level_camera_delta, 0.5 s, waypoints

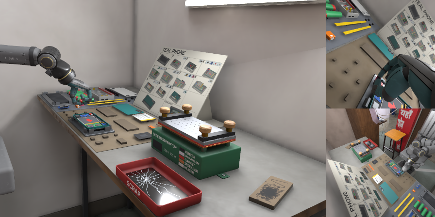R -291 303 1099, 3 100 2, 85 -4 53, 2, tips 15 28 90, 15 47 92, 6 37 59. Base. Camera 353, 1 26 96, 100 -4 0

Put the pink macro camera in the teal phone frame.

R582500401504501492499t500503499i500498499m500500501 B500500500
